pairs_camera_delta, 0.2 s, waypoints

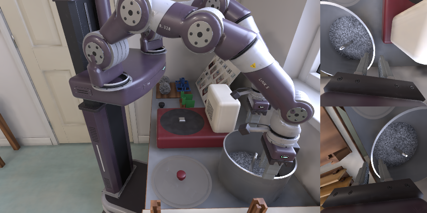R 317 189 539, 3 84 53, 21 -53 82, 30. L 362 67 721, 3 85 53, 21 -52 83, 30. Base. Camera 628, -2 -85 -53

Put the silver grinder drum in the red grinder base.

R: position x=+2 y=+18 z=+8 | L: position x=+5 y=+18 z=+11 | base forward=+0 left=+0 turn_left=+0.0
